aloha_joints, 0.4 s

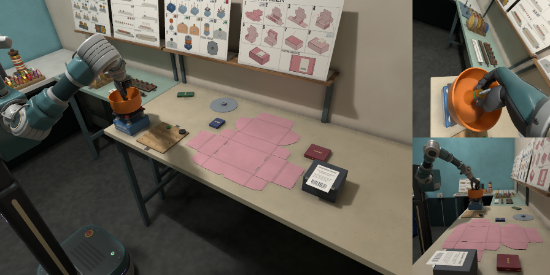R joints 135 35 -141 112 115 -24 7, 514 -44 185, 0 0 -100, 64 77 0, 17, tips 14 30 124, 23 61 125, 6 63 125, -10 43 56, -22 42 51. Torso joints 655. Base. Camera -201 -1170 834, 60 53 -60, 61 -79 -9
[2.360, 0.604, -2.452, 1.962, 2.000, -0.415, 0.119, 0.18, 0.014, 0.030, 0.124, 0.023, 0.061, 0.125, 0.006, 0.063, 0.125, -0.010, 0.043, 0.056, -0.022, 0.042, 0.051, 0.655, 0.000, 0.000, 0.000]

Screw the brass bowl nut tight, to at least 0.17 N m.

[2.460, 0.477, -2.537, 2.056, 1.462, -0.437, 1.071, 0.03, 0.017, 0.045, 0.120, 0.023, 0.055, 0.123, 0.006, 0.058, 0.123, -0.010, 0.043, 0.056, -0.022, 0.042, 0.050, 0.655, 0.000, 0.000, 0.000]
